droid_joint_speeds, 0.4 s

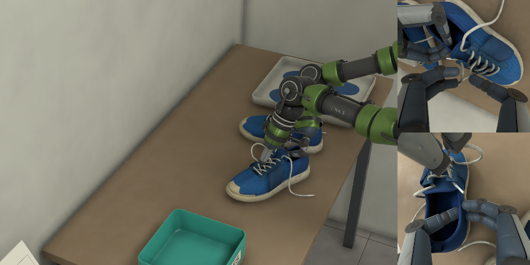R joints -11 9 57 56 -81 12, 484 17 55, 37 56 -75, 83 -56 0, 1, tips 0 -10 128, 12 6 129, -12 9 130. L joints -20 -1 87 -23 -78 -59, 504 75 109, 31 -37 -87, 5 92 -38, 15, tips 0 17 129, 12 -15 130, -12 -15 130. Torso joints 822. Base. Camera 23 1438 1213, 37 -72 -59, -89 -45 -1

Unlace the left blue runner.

[0.00, 0.00, 0.01, 0.00, 0.00, 0.00, 1.00, 0.000, 0.000, 0.000, 0.000, 0.000, 0.000, 0.000, 0.000, 0.000, -0.02, 0.03, -0.08, -0.01, 0.05, 0.04, 0.88, 0.000, 0.000, 0.000, 0.000, 0.000, 0.000, 0.000, 0.000, 0.000, 0.000, 0.000, 0.000, 0.000]
